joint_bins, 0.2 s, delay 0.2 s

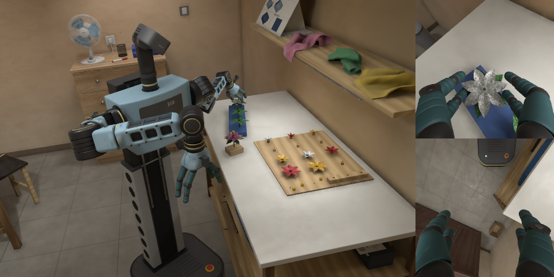R joints 111 33 -95 86 -73 98 143, 503 -139 327, 0 0 -100, 0 100 0, 112, tips 19 -66 131, 19 66 131, -19 66 131, -19 -66 131. L joints -44 27 123 56 37 -65 69, -269 778 109, -8 60 -80, 99 13 0, 64, tips 19 40 131, 19 -40 131, -19 -41 131, -19 40 131. Torso joints 726. Base. Camera 1199 -626 956, -69 53 -48, 64 76 -8

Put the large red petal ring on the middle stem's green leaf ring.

128 128 128 128 128 128 128 255 128 128 128 128 128 128 128 128 128 128 128 128 142 109 120 173 135 110 127 154 128 128 128 128 128 128 128 128 128 128 128 128 128 128 128 128
